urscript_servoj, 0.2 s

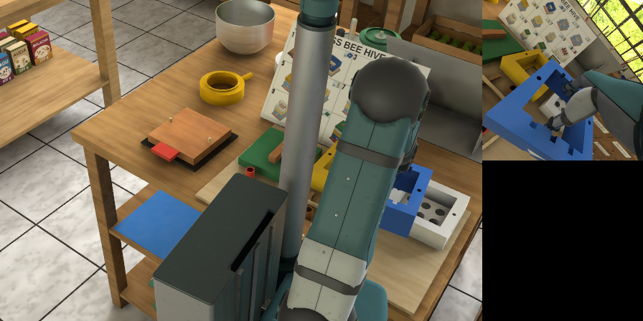R joints -91 20 123 -1 0, 37 512 169, 0 1 -100, -2 100 1, 85, tips 18 0 126, 21 101 126, 5 100 128. Torso joints 708. Base. Camera 163 -486 1053, -33 68 -66, 88 47 4
servoj([-1.5870, 0.3538, 2.1443, -0.0172, -0.0032])
rq_move(29)
set_thumb([0.018, 0.000, 0.126])
set_index([0.021, 0.101, 0.126])
set_middle([0.005, 0.100, 0.128])
set_torso([0.708])
set_base([0.000, 0.000, 0.0000])

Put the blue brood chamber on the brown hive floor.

servoj([-1.5930, 0.3540, 2.1385, -0.0216, -0.0014])
rq_move(0)
set_thumb([0.022, -0.045, 0.104])
set_index([0.021, 0.105, 0.124])
set_middle([0.000, 0.138, 0.112])
